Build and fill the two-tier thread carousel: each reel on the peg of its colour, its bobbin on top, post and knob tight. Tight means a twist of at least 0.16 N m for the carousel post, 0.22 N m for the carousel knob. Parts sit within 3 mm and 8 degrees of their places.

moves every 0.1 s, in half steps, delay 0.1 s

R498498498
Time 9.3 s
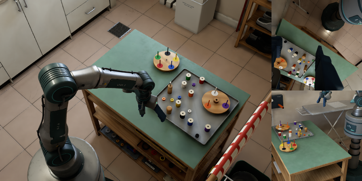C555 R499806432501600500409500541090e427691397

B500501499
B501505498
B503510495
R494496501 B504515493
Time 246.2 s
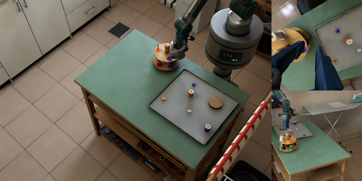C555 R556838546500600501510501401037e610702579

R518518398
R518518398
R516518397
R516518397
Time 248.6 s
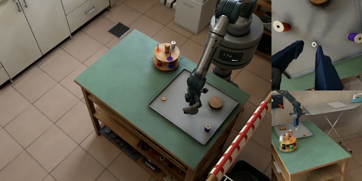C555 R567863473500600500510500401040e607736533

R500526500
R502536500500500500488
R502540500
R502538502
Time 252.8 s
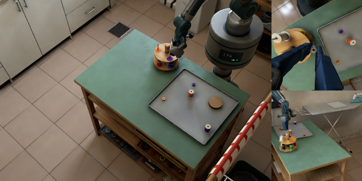C555 R555838557500600499510499401018e610701584

R487464597
R488472590502500500500
R492490573
R494508552
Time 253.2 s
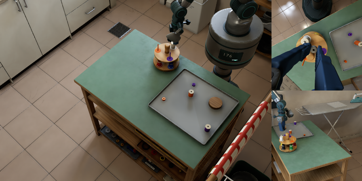C555 R552831577500600499510499401018e614697594

R498516529
R500516512
R503510504
R502504502
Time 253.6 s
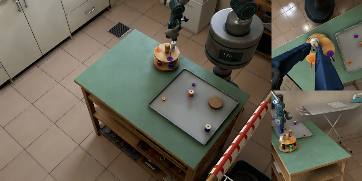C555 R551834584500600500510500401018e612698597

hold
hold
hold
R500502500
R500506502
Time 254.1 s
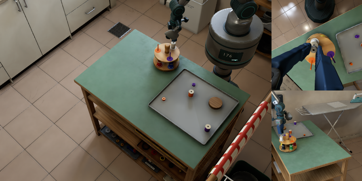C555 R551835584500600500510500401018e611698596

R502510502
R504514501
R504516501
R502518502
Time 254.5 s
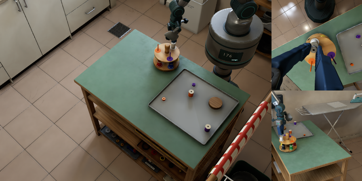C555 R551837584500600500510500401018e609699596

R502516502
R502516502
R502510502
R502506502
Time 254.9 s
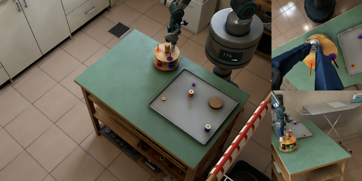C555 R551841584500600500510500401018e606701595

hold
hold
R502500502500500500510
R502500502500500500509
hold
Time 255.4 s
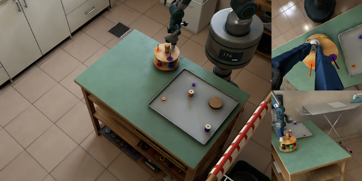C555 R551842584500600500510500401018e605701595

hold
hold
hold
R504498499
R504492499
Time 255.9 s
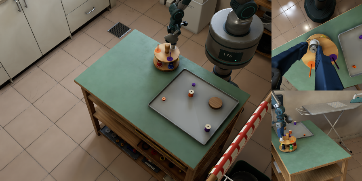C555 R551842584500600500510500401027e605701595

R504474499
R504456499
R504448491
R508452480500500500503
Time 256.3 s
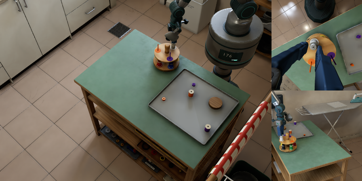C555 R551836583500600500510500401027e609699596

R513474453
R519498425
R526520405
R529528400498500498503
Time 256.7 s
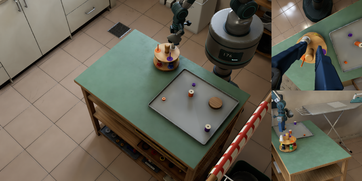C555 R554833571500600501510501401030e614697592

R531532400
R530532398498500500500
R530532396
R530532396498500500503
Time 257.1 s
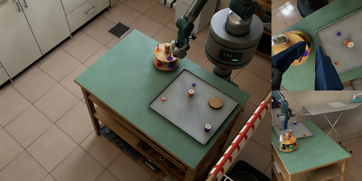C555 R560840549500600501510501401033e611701581

R530532398
R530532398
R528532398
R528532398498500500504
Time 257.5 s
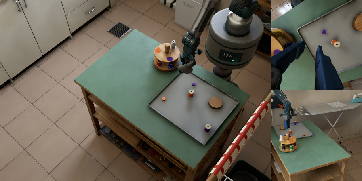C555 R566847527500600501510501400036e609707567

R529534400
R526538407
R520542429
R515544452
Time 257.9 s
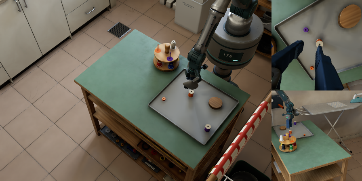C555 R571855506500600501510501401040e609716552

R507536476
R502524491
R502512500
hold
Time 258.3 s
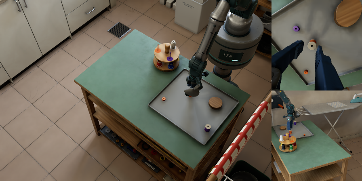C555 R572863501500600500510500400040e608722546

hold
hold
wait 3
R502516502
R502532502500500500497
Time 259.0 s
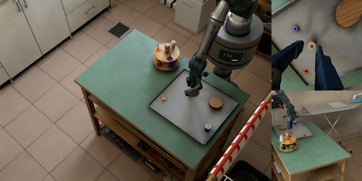C555 R572863501500600500510500400040e607722546

R502534502
R502522502
R505512503
R503508504
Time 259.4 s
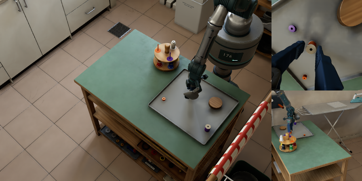C555 R572869501500600500510500400037e605726543

R502504502
hold
hold
R502496502500500500486
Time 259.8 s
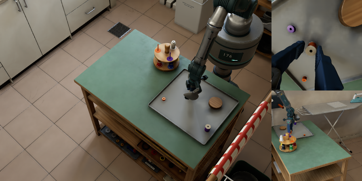C555 R572871501500600500510500400037e605727542

hold
hold
hold
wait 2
R502478502500500500490
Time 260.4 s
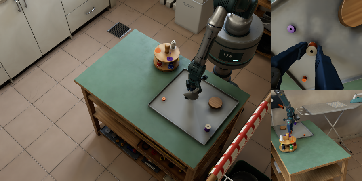C555 R572871501500600500510500400029e605727542

R501456504
R495432513
R487416525
R476412542
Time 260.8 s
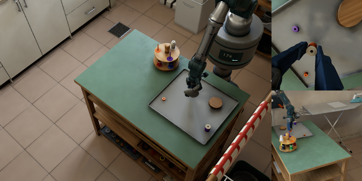C555 R572863502500600500510500400029e607722546

R469418557500500500500
R461428569
R458436574
R455446579
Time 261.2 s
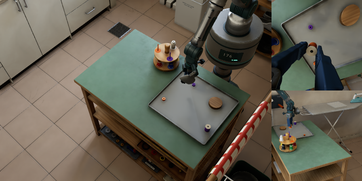C555 R565846514500600499510499401029e609711559

R451452581
R450458586
R450460586
R450462588
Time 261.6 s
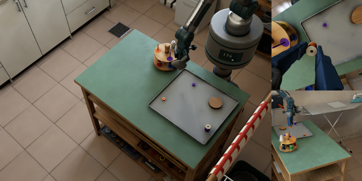C555 R554836531500600499510499401029e609705572

R450464588
R448466588
R448466588
R448466586
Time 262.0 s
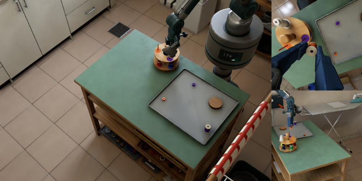C555 R543828549500600499510499401029e608702582

R450468586
R450478584
R455492579
R467512560
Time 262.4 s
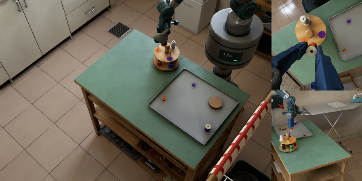C555 R532822567500600499510499400029e605702590

R479528539
R491530518
R500520508
R502510502
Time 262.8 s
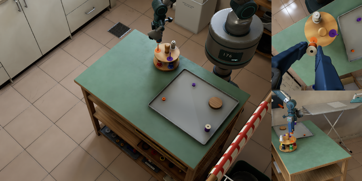C555 R526827577501600500510500401029e599705593

R502502502
hold
R502498502
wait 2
R502500502
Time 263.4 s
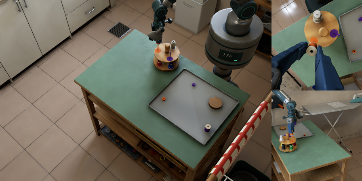C555 R526829577500600500510500400029e599706593

R502506502
R502510502
R502514502
R502516502
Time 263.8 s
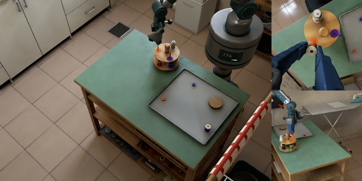C555 R526831577500600500510500400029e598706593

R504520501
R504530501
R502540502
R502546502
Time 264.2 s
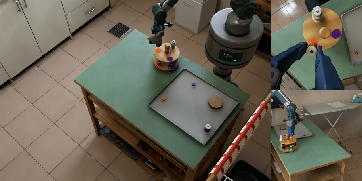C555 R526837577500600500510500400029e595708592

R502544502
R504532501
R502518502
R502508502
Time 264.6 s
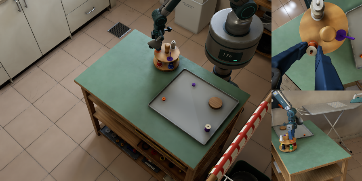C555 R526846577500600500510500400029e590712591

R502504502
hold
hold
R502498500
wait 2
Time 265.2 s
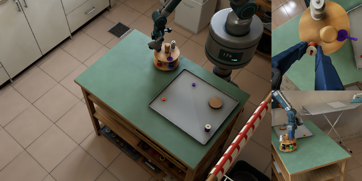C555 R526847577500600500510500400029e589713591

R502498502
R502498502498500500510
R502498502498500500508
hold
hold
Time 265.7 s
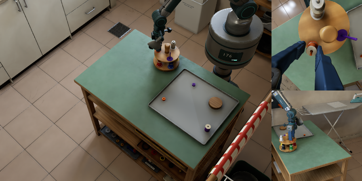C555 R526847577500600499510499400039e589713591

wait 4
R502494500
R504490499
R504474499
R502456500
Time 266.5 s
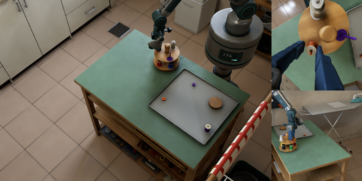C555 R526846577500600499510499401037e590713591

R501440496500502500500
R503436487
R504452460500504500500
R505474434500506500500
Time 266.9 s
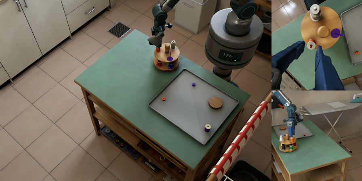C555 R526835575500600499509499400037e595708591

R506500411500506500500
R506520401500506500503
R508530398500506500500
R508532398500506500500
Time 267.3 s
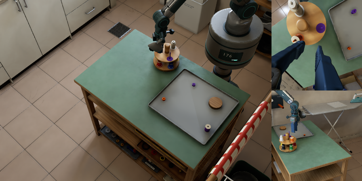C555 R527835557500600500505500400037e595710583

R508534398498506500500
R508534398498506500500
R508534398
R508534398498504500500
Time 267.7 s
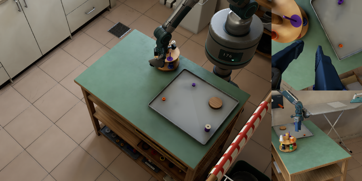C555 R528842535500600501500501400040e592718570

R506534399498506500500
R506534399498506500500
R507536403498506502500
R506538411496506503500
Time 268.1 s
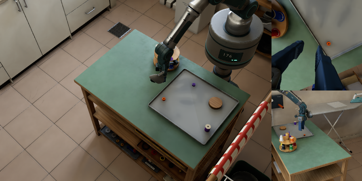C555 R529850513501600501496501400040e589728557

R506542431
R505542454498504500503
R502534479498502500503
R501522494498500500503
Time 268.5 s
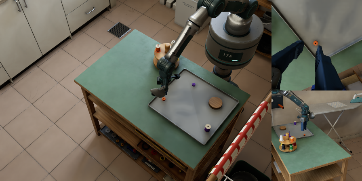C555 R530860497500600501493501400040e588739548

R502510502
R502502502
hold
hold
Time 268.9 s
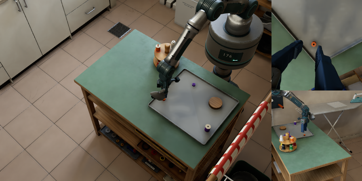C555 R530863496500600500493500400043e587741547

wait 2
R506504501500500500497
R511512502500500500491
R509526502
R504536501500500502495
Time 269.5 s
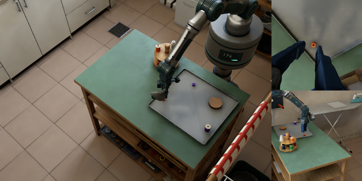C555 R530865496500600500493500400034e587742546

R502542502
R502538502
R502526502
R502514502
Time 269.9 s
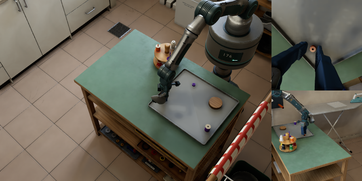C555 R531874497500600500493500400029e585747544

R503508504
R503508504500500500497
hold
hold
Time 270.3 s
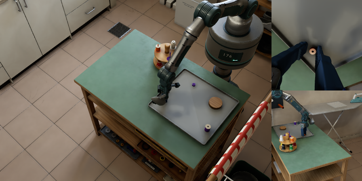C555 R531876497500600500493500400029e585749544

R502500502500500500489
hold
R502500502500500500493
hold
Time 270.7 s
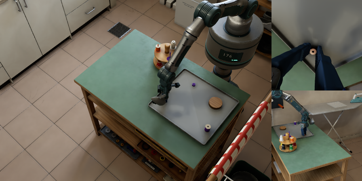C555 R531876497500600500493500400019e585749544

hold
hold
R502484508
R501464516
R500446539
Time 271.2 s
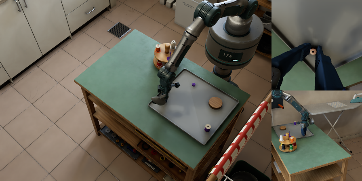C555 R531876497500600500493500400019e585748544

R501438563
R498438582
R498444590
R496448593
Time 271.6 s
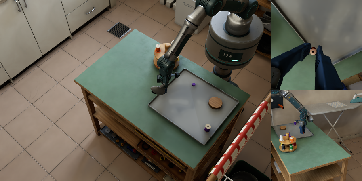C555 R530864509499600499493499400019e586736553

R496448593
R499448594
R499448594
R496446593
